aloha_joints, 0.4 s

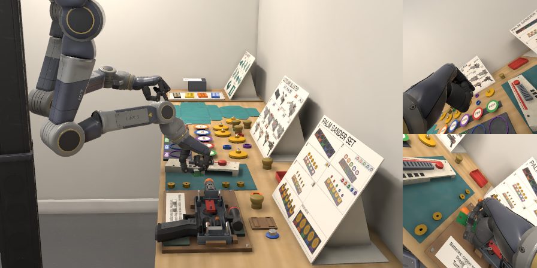R joints 12 -9 -31 98 -18 -55 21, 413 -92 65, 0 -1 -100, 100 3 0, 6, tips 18 32 106, 18 61 108, 7 45 63, -10 42 57, -22 41 51. L joints 26 -17 17 111 78 -61 -78, 414 284 220, 62 -17 -77, -74 21 -64, 0, tips 21 -44 80, 17 -47 124, 6 -44 74, -10 -40 66, -22 -39 59. Torso joints 796. Base. Camera -38 -1517 614, 30 91 -27, 95 -31 1
[0.461, -0.303, 0.305, 1.936, 1.357, -1.059, -1.354, 0.00, 0.021, -0.044, 0.080, 0.017, -0.047, 0.124, 0.006, -0.044, 0.074, -0.010, -0.040, 0.066, -0.022, -0.039, 0.059, 0.204, -0.161, -0.544, 1.713, -0.308, -0.960, 0.370, 0.06, 0.018, 0.032, 0.106, 0.018, 0.061, 0.108, 0.007, 0.045, 0.063, -0.010, 0.042, 0.057, -0.022, 0.041, 0.051, 0.796, 0.000, 0.000, 0.000]

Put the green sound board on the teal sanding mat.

[0.461, -0.303, 0.305, 1.936, 1.357, -1.060, -1.354, 0.00, 0.021, -0.044, 0.081, 0.017, -0.048, 0.125, 0.006, -0.044, 0.075, -0.010, -0.040, 0.066, -0.022, -0.039, 0.060, 0.044, 0.044, -0.734, 1.517, -0.293, -0.974, 0.544, 0.00, 0.018, 0.038, 0.104, 0.019, 0.055, 0.105, 0.007, 0.044, 0.063, -0.010, 0.043, 0.056, -0.021, 0.041, 0.052, 0.796, 0.000, 0.000, 0.000]
